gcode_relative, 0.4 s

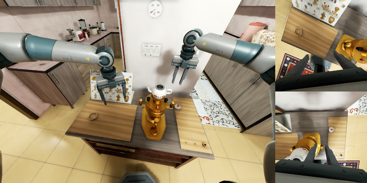R 623 -284 1148, 0 1 -100, -35 -94 -1, 36. L 521 114 1107, 0 0 -100, 38 -93 0, 108. Camera 140 -5 1521, 73 -3 -68, -4 -100 0

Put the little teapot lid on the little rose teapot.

T1 G91 G1 X22.0 Y-59.7 Z-79.1 A-0.1 B0.4 C-1.1 S35.8
